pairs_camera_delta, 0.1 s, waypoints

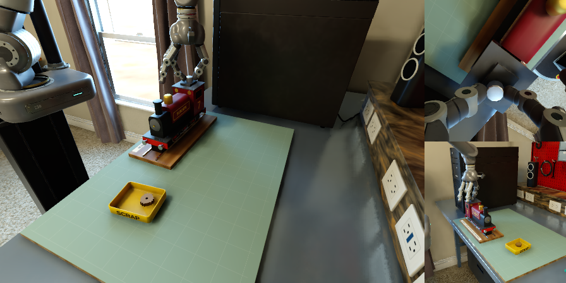R -82 -239 795, -2 83 56, -99 8 -15, 20, tips 0 -23 176, 30 94 176, 0 20 178, -30 95 176. Base. Camera 456, 2 -83 -55

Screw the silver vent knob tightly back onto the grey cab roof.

position x=+1 y=-1 z=+0 rotation rx=+0.0 ry=-1.3 rz=-0.8 grip=-13 thumb thumb_x=+0 thumb_y=-1 thumb_z=+0 index index_x=+0 index_y=+1 index_z=+0 middle middle_x=+0 middle_y=+1 middle_z=+0 ring ring_x=+0 ring_y=+0 ring_z=-1 | base forward=+0 left=+0 turn_left=+0.0
